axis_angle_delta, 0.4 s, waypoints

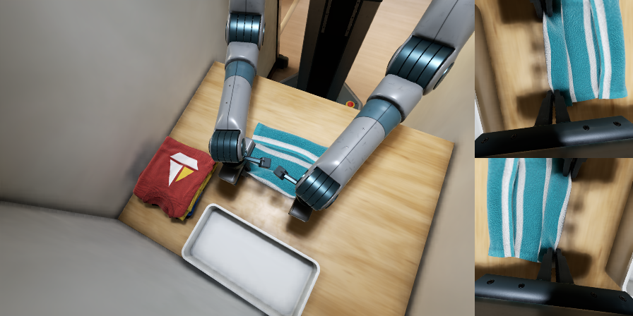R 597 -161 29, -7 5 -100, 99 -15 -8, 9. L 634 28 27, -8 -4 -100, -99 15 7, 7. Camera 789 -23 812, -27 -21 -94, -31 94 -12

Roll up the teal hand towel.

right position: -1.3 0.2 1.0; rotation: -0.16 -0.99 0.00 9.7; gripper: 0.6
left position: -1.6 0.0 1.5; rotation: -0.18 -0.98 -0.01 9.2; gripper: 0.2
